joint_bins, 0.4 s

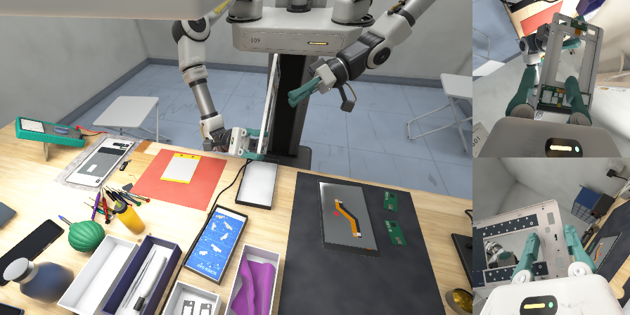R joints 23 100 34 69 -90 -83 -120, 550 -10 165, 46 77 45, 71 -1 -71, 38. L joints 57 53 51 134 99 24 127, 427 51 225, 45 -77 -46, 71 0 70, 46. Torso joints 710. Camera 915 63 513, -65 -24 -72, -29 96 -5

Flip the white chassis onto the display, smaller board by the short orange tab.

128 128 128 128 128 128 128 89 100 146 120 111 164 128 96 163 128
